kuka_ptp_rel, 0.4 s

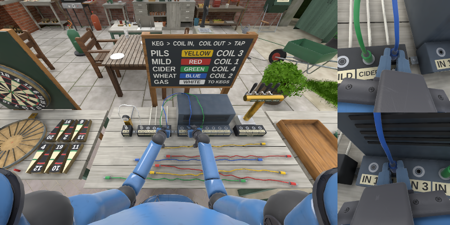R joints -1 1 89 18 -39 -22, 611 -159 82, 77 21 -60, 26 -97 -1, 15. L joints -23 6 83 -11 -36 14, 611 16 82, 77 -21 -60, -26 -97 0, 15. Torso joints 795. Base. Head 0 50. Camera 108 0 876, 64 0 -77, 0 -100 0

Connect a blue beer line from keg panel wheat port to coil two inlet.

R: PTP_REL {A1 0.02, A2 0.13, A3 -0.23, A4 0.05, A5 0.05, A6 -0.06}
R: GRIP(29.1)
L: PTP_REL {A1 0.03, A2 0.13, A3 -0.24, A4 0.03, A5 0.07, A6 -0.02}
L: GRIP(29.0)
